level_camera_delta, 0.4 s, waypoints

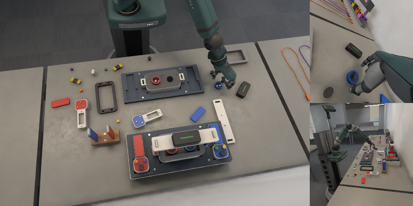R 342 783 443, 0 100 -3, 76 -2 -65, 46, tips 15 5 124, 15 89 125, 6 44 74. Base. Camera 826, 3 92 39, 100 -3 0

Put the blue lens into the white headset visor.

R500517501500500500492t500505500i500495500m500500500
